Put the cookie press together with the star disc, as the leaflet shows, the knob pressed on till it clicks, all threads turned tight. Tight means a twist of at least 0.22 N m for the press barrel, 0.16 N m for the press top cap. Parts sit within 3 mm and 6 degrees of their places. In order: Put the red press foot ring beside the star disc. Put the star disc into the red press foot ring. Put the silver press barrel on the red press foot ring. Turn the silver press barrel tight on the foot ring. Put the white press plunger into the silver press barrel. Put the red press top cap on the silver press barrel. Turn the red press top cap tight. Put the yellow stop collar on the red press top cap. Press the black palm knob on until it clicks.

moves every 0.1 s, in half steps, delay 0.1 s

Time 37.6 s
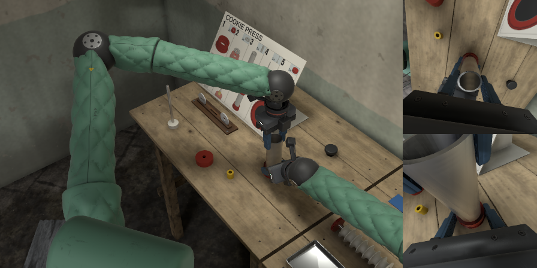C544 R538775493471564571592500538061e612709346 L538749492500600500592500540047e414670506

L499498499501610501500
L500498497501610501500
L498498496501612501500e510524509
L498498496501610501500
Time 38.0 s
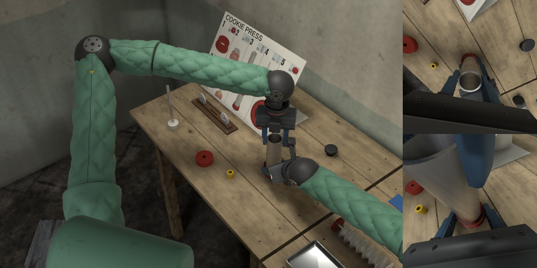C544 R538775493470564571592500538061e612709346 L538749492500600500592500460047e414674508

L499498499500596500500
L499496499500572500500
L499496499501544501500
hold
